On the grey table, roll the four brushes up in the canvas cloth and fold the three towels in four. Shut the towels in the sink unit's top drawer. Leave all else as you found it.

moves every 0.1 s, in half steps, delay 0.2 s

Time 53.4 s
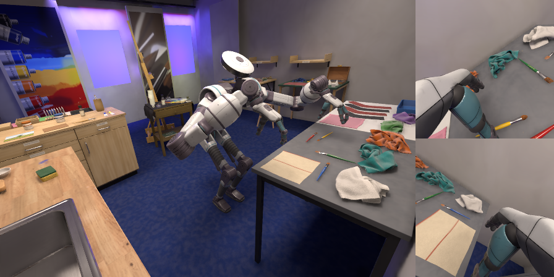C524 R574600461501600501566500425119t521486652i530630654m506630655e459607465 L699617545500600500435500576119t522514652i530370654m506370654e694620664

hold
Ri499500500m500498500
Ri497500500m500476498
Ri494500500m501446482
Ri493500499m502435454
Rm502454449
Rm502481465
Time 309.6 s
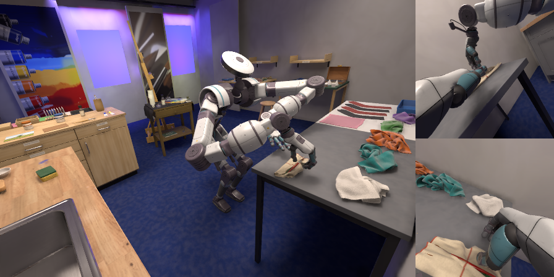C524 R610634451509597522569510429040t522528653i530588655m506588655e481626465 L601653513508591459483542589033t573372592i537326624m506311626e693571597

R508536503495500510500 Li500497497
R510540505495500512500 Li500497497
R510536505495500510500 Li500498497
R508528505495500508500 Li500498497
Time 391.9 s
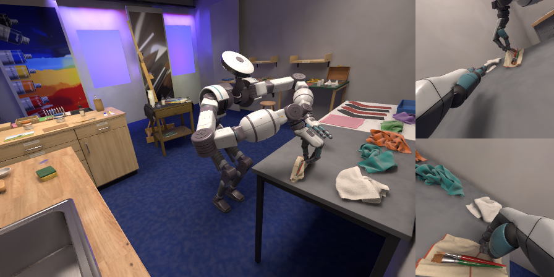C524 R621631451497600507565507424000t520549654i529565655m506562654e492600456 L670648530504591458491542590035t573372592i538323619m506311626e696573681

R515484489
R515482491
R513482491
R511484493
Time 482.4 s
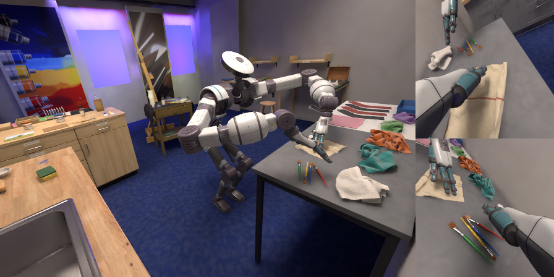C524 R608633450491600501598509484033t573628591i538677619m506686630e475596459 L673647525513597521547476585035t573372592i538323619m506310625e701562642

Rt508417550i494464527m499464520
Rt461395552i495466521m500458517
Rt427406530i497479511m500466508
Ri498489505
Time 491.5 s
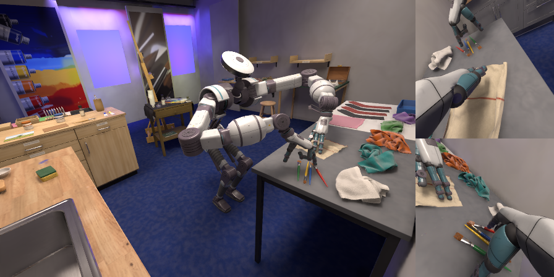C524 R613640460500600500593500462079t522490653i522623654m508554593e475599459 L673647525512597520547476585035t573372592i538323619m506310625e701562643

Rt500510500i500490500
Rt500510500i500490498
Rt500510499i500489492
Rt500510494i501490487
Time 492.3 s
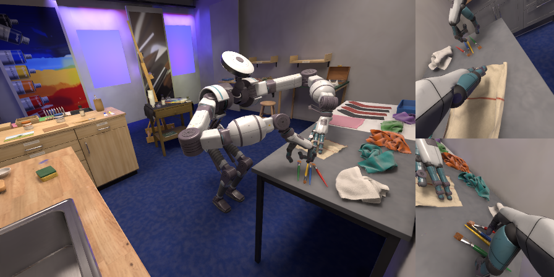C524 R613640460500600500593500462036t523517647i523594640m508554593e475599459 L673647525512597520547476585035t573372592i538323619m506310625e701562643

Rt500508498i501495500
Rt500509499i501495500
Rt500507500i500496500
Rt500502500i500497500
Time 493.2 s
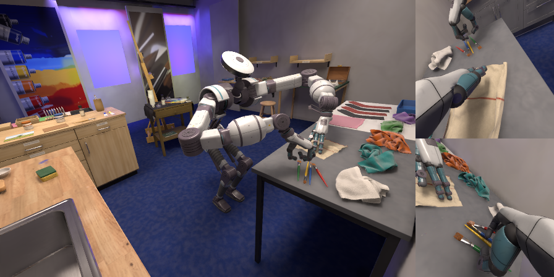C524 R613640460500600500593500462012t524535633i526580635m508554593e475599459 L673647525512597520547476585035t573372592i538323619m506310625e701562643

Rt500501500i500499500
Rt500503499i500498499m500500499
Rt500502500i500501500m500500501
hold
Rt500500501m500500501
R500502500
R500506500
R500512500
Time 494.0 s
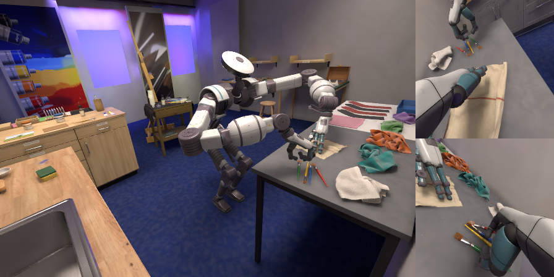C524 R613640460500600500593500462010t524537633i526580635m508554593e475599459 L673647525512597520547476585035t573372592i538323619m506310625e701562643

R500516500500502500500
R500520500
R500522500500502500500
R500524500500502500500
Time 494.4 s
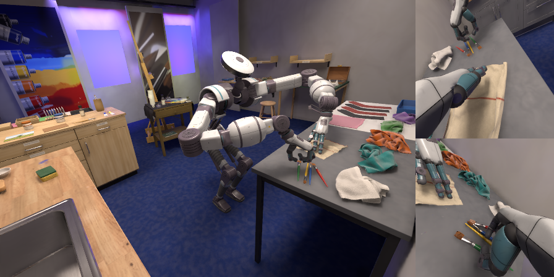C524 R613643460500600500592500462010t524537634i526580635m508554593e474600459 L673647525512597520547476585035t573372592i538323619m506310625e701562643

R500524500
R500524500500502500500
R500522500
R500520500500502498500
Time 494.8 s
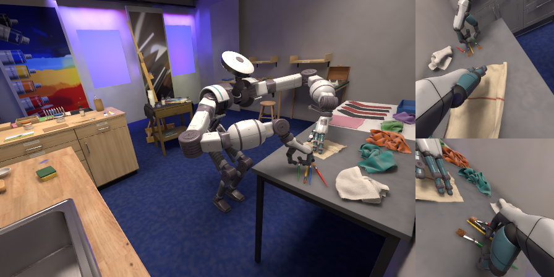C524 R613648460500600500592500461010t524537634i526580635m508554593e474602460 L673647525512597520547476585035t573372592i538323619m506310625e701562643

R500516500
R500512500
R500508500
hold
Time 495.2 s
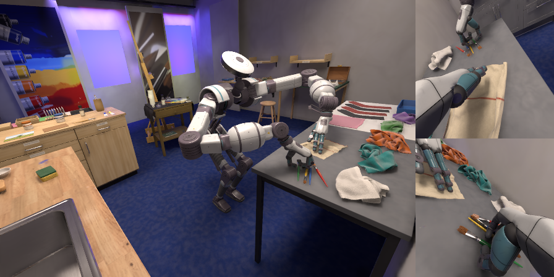C524 R613651460500600500592500460010t524537634i526580635m508554593e474604460 L673647525512597520547476585035t573372592i538323619m506310625e701562643

hold
hold
Rt500504500i500496500
Rt500505499i500495500
Rt500504500
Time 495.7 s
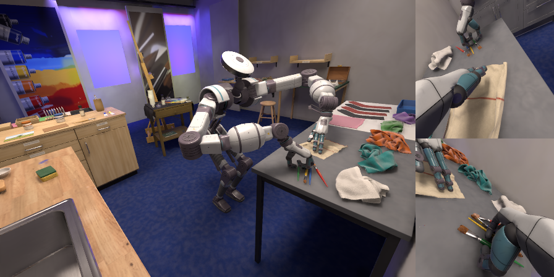C524 R613652460501600500592500460010t524537634i526580635m508554593e474605460 L673647525512597520547476585035t573372592i538323619m506310625e701562643

Rt500503500i501495500
Ri501495500
Rt500502500i501495500
Rt500503500i500495500
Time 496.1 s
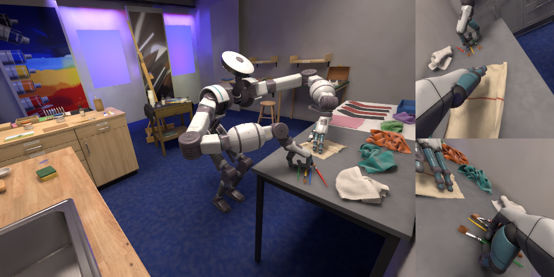C524 R613652460501600500592500460002t524542633i527574635m508554593e474605460 L673647525512597520547476585035t573372592i538323619m506310625e701562643

Rt500504500i500495500
Rt500500499i500499499
Rt501503498i501497498m500500497
Rm500499496
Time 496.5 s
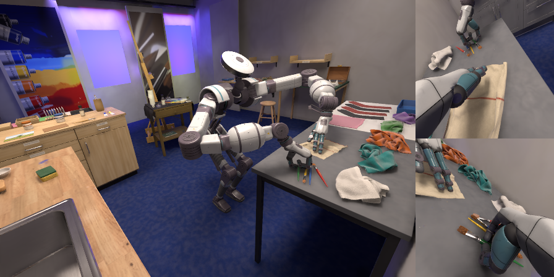C524 R613652460501600500592500460000t524543634i527570636m508554593e474605460 L673647525512597520547476585035t573372592i538323619m506310625e701562643

Rt500504498m500500496
Ri500496498m500500496
Rm500500496
Rm500500496
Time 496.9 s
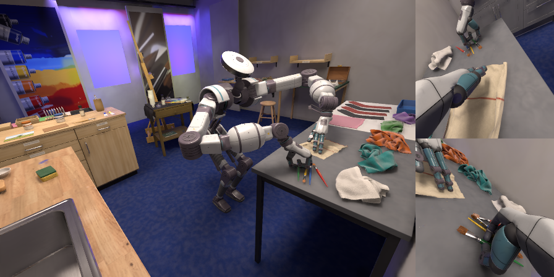C524 R613652460500600500592500460000t524543633i528570635m508554589e474605460 L673647525512597520547476585035t573372592i538323619m506310625e701562643

R500496500
R500490500m500500496
R502482500
R502480500
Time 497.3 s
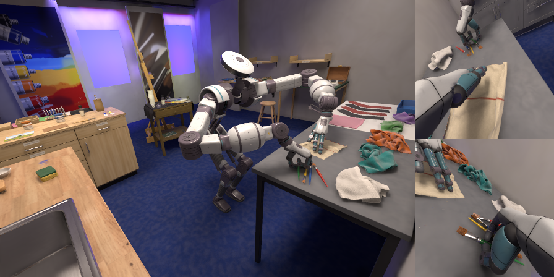C524 R613652460500600500592500460000t524543633i527570635m508554584e474605460 L673647525512597520547476585035t573372592i538323619m506310625e701562643

R500480500e504484496
R498482500
R500480500
R500482500
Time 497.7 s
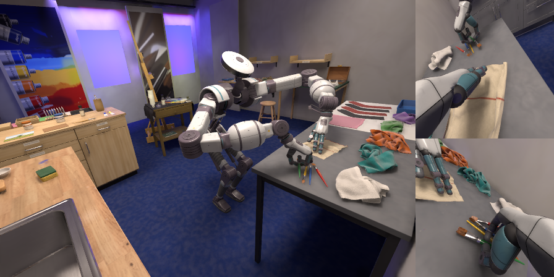C524 R613648460500600500592500460000t524543633i527570635m509554581e474603460 L673647525512597520547476585035t573372592i538323619m506310625e701562643

R500486500
R500492500
hold
hold
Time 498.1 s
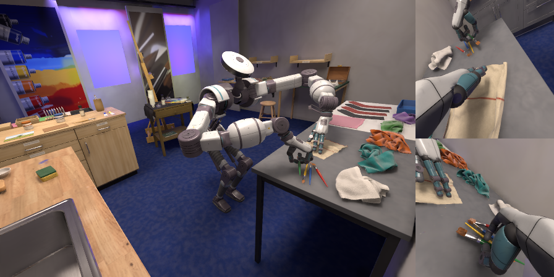C524 R613644460500600500592500460000t524543633i527570635m509554581e474601460 L673647525512597520547476585035t573372592i538323619m506310625e701562643

hold
R506496504500502502500 L500494500
R511490511500504502500 L502484502
R518480521500508502500 L504472504
R526476530502510504500 L510464507
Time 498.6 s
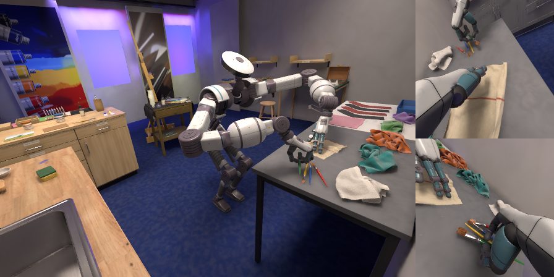C524 R614643461500600500591500458000t524543633i527570635m509554581e476601459 L673645525513597521547476585035t573372592i538323619m506310626e701562643

R535478543502514504500 L521462516e497484520
R543484547504516504500 L536470525
R548492554504518504500 L548480530
R552496554504520504500e585500494 L552488530
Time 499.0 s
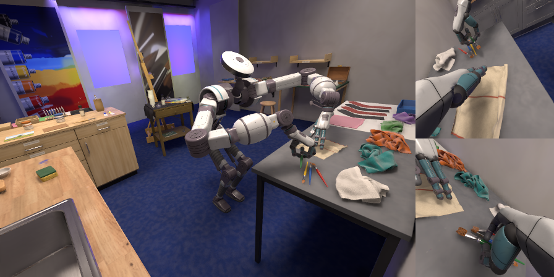C524 R621639469498600502587503450000t524543633i527570635m509554581e487601457 L677638528513597521547476585035t573372592i538323619m506310626e701559648

R550502556504520504500e585500496 L554492530
R548500554504518504500e584502500 L554494530
R548502554504518504500e584504502 L554498530
R550498554502518504500 L552496530
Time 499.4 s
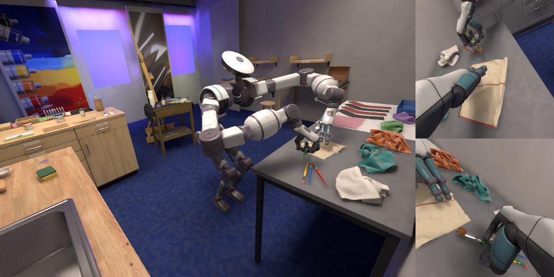C524 R630638479495600505579507440000t524543633i527570635m509554581e500601456 L687636534512597521547476585035t573372592i538323619m506310626e701561653

R550502554502518504500 L554498530
R550500554504518502500 L554498530e496504528
R550500554504518502500e585502516 L554500532e496504526
R548502554504518504500e585496520 L552500532e496506526
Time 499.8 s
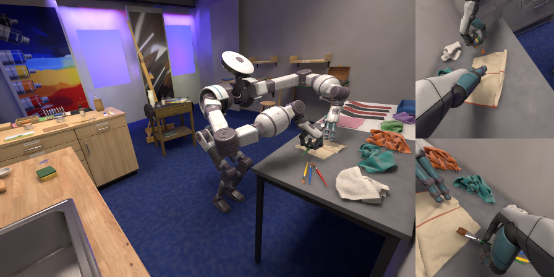C524 R642638491494599508569510429000t524543633i527570635m509554581e522603458 L699636541512597521547476585035t573372592i538323619m506311626e700563661

R550496554502518504500e584494524 L554498532e496506524
R548506554504518504500e584506526 L552504536e498510524
R550500552504518502500e582502530 L552500534e496508524
R550500552504518502500e580502532 L550500534e496506522
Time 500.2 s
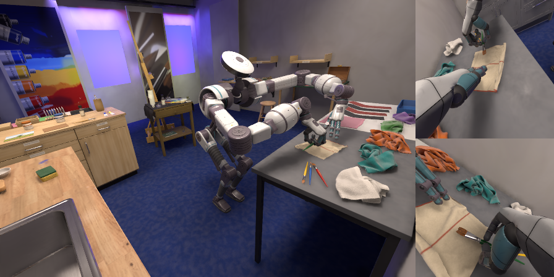C524 R650639501492599511560513421000t524543633i527570635m509554581e536603461 L709636547512597521547476585035t573372592i538323619m506311626e699564665

R550502554502520502500e582490534 L552500536e497506520
R550504556502520504500e578464530 L552502536e497506520
R548508554504518504500e570442527 L552500536e497506518
R547514550506516502500e562452527 L550502536e499506516
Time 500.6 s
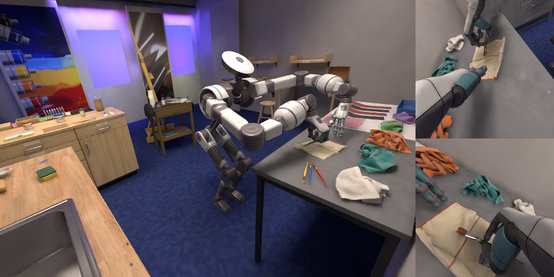C524 R662639514492599515547516413000t524543633i527570635m509554581e557600469 L721636555512597521547476585035t573372592i538323619m506311626e698566671

R539520543506514502500e552468526 L544500531e497504514
R532524534504512502500e542474523 L536500525
R522518524502508500500e529484518 L527500518
R515512515502506498500e519498513 L517500513
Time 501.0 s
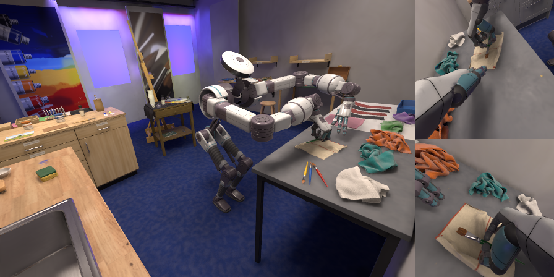C524 R671643523492598518537520409000t524543633i527570635m509554581e568592475 L730636562512597521547476585035t573372592i538323619m506311626e698567674

R507508509 L508500507
hold
hold
L500500500
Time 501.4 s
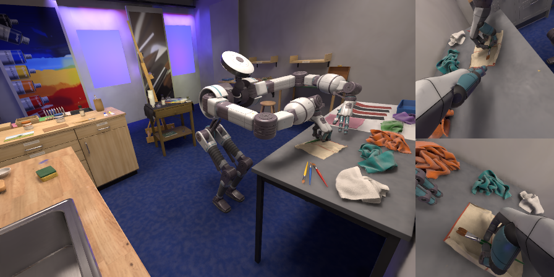C524 R673645525493598519534521408000t524543633i527570635m509554581e570592476 L733636564512597521547476585035t573372592i538323619m506311626e698567674

hold
R500502500
R500506500
R500512500
R500516500
R500518500
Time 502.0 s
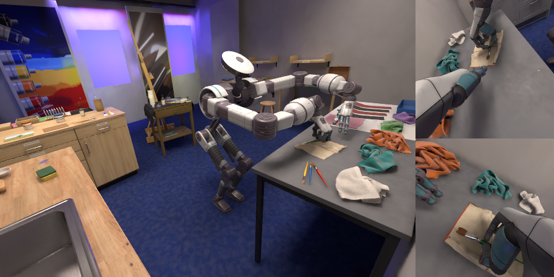C524 R673645525493598519535521408000t524543633i527570635m509554581e570593476 L733636564513597521547475585035t573372592i538323619m506311626e698567674

R500518500
R500514500
R500510500
hold
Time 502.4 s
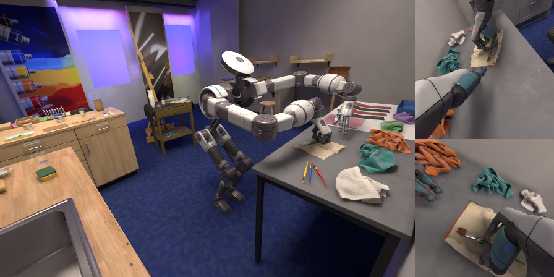C524 R673649525493598519535521408000t524543633i527570635m509554581e570595476 L733636564513597521547475585035t573372592i538323619m506311626e698567674

R500502500
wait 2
Rt501503499i501497499m500501500
Rt501500499i500502499m500500505
Rt500496500i499507500m500499509
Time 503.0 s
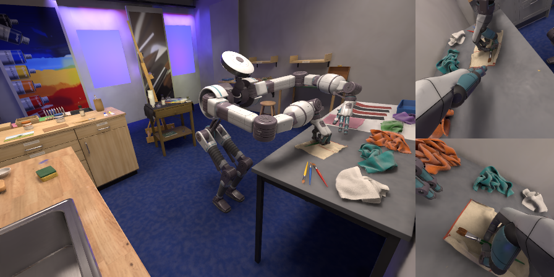C524 R673650525493598519535521408000t524543633i527570635m509554581e570595477 L733636564513597521547475585035t573372592i538323619m506311626e698567674

Rt500494500i499509500m500499509
Rm500501507
hold
hold
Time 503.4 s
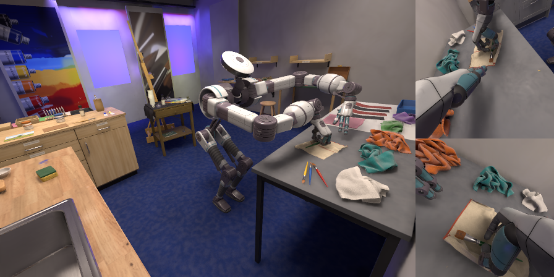C524 R673650525493598519535521408005t524540633i527576635m509553590e570595477 L733636564513597521547475585035t573372592i538323619m506311626e698567674

hold
hold
hold
hold
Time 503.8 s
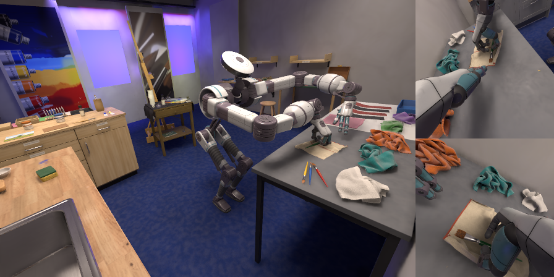C524 R673650525493598519535521408009t524537633i526579635m509555593e570595477 L733636564513597521547475585035t573372592i538323619m506311626e698567674

hold
R500490500
R500478500
R500460500
R498450498500498500500e500466496
R493454491498490500500
R485466479496480498500
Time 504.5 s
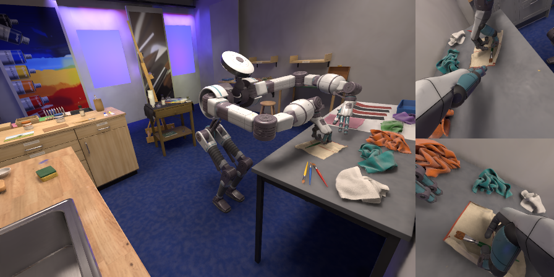C524 R673644525493598520535521408009t524537633i526579635m509555593e570592476 L733636564513597521547475585035t573372592i538323619m506311626e698567674

R473480460494474498500
R462484441494472496500
R457490433496474496500e417490454
R453492430496478496500e417492458
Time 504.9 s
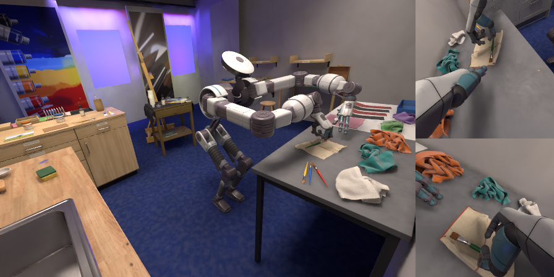C524 R669638519492599515548517414009t524537633i526579635m509555593e561588470 L733636564513597521547476585035t573372592i538323619m506311626e698567674

R453494430496480498500e417494462
R455496429496482498500e416498466
R457496429498482498500e416498470
R455496429498482496500e416500474
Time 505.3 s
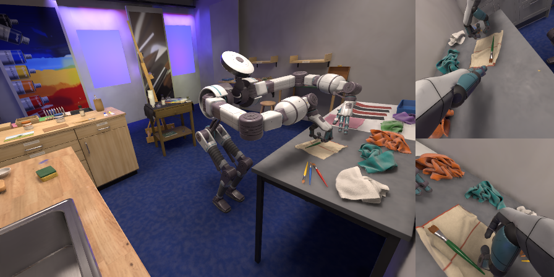C524 R661636506492599511560514421009t524537633i526579635m509555593e548586463 L732636564513597521547475585035t573372592i538323619m506311626e698567674

R455496429496484496500e414500476
R457498427496484498500e417502480
R457498429496482498500e419502484
R459498427496480498500e417502486
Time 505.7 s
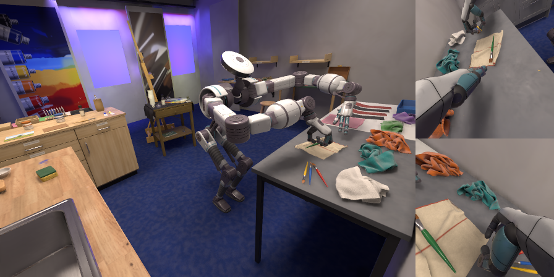C524 R650636489493599508571510430009t524537633i526579635m509555593e526586457 L732636564513597521547475585035t573372592i538323619m506311626e698567674

R459498427496478496500e420502490
R461500427496476496500e420502492
R465502431496474496500
R469504434496472494500
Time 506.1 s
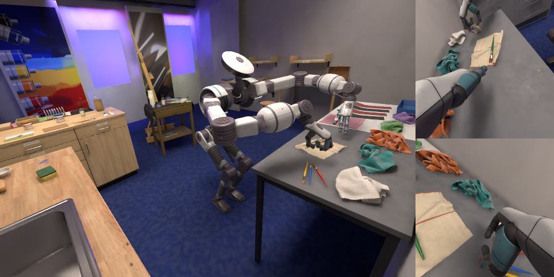C524 R643635476494600505580508440009t524537633i526579635m509555593e514586455 L733636564513597521547476585035t573372592i538323619m506311626e698567674

R473506436496472494500
R475510436496472494500
R478510444498474494500
R483508453498478496500e464504503
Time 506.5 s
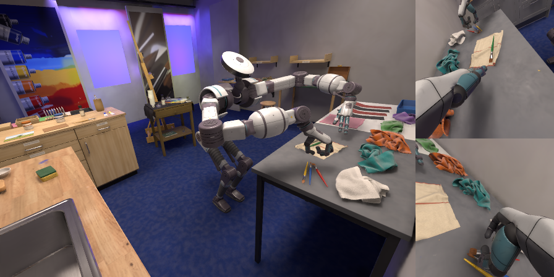C524 R636636462497600501590504457009t524537633i526579635m509555593e499588455 L733636564513597521547476585035t573372592i538323619m506311626e698568675

R488506467498484498500e478500502
R493506479500488498500e488500501
R495506490
hold
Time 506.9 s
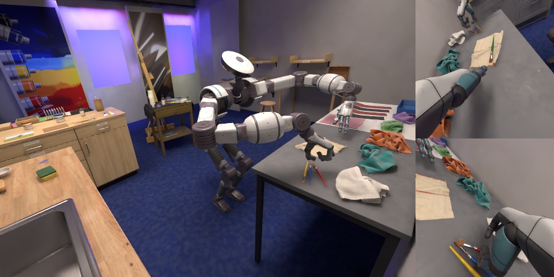C524 R632638452500600500596500473009t524537633i526579635m509555593e492589455 L732636564513597521547475585035t573372592i538323619m506311626e698567674

hold
hold
R502504500t500499500
R502508496
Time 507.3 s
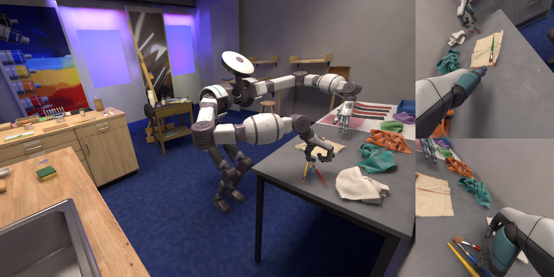C524 R632638451500600500597500475009t524537633i526579635m509555593e491590455 L733636564513597521547475585035t573372592i538323619m506311626e698567674

R500512494500498500500
R501516492
R501520490498496500500
R503524490498496500500
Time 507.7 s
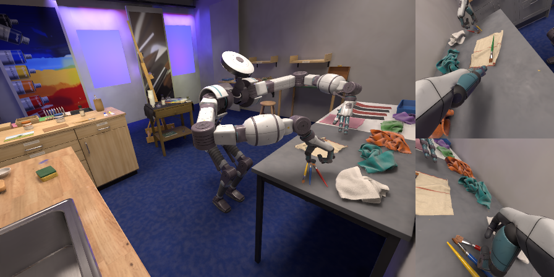C524 R632641450500600500597500476010t524536633i526579635m509555593e492591455 L733636564513597521547475585035t573372592i538323619m506311626e698567674

R503526490500496500500
R501526492500496500500
R500526494500496500500
R500526498500496500500
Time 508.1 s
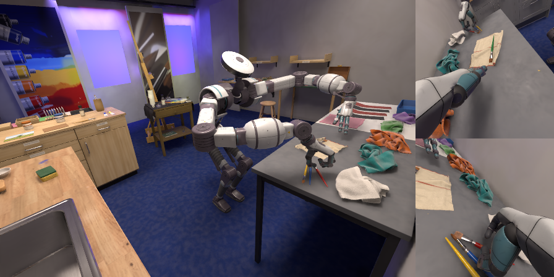C524 R632645448500600500598500479010t524536633i526579635m509555593e492592455 L733636564513597521547475585035t573372592i538323619m506311626e698567674

R500524500
R500520500
R500516498
R500510500
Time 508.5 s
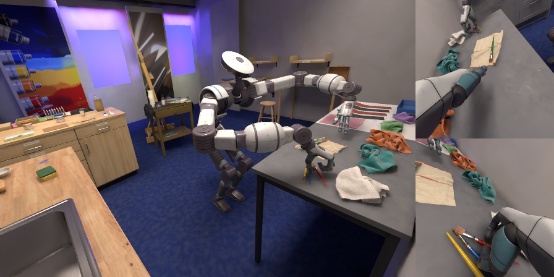C524 R632651448500600500598500481010t524536633i526579635m509555593e492596456 L733636564513597521547475585035t573372592i538323619m506311626e698567674

hold
R500508500
hold
R498508500t501499502
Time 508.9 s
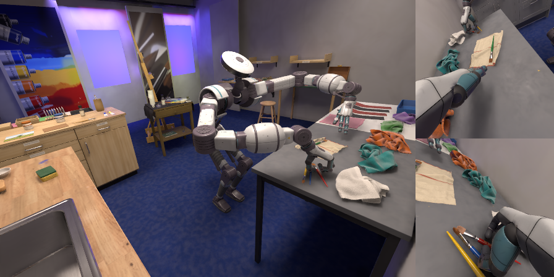C524 R633651447500600500598500481009t524537632i526579635m509555593e492596456 L732636564513597521547475585035t573372592i538323619m506311626e698567674

Rt501500502i500499500
Rt500503501i500495500
Rt500503501
Rt500503501i500495500
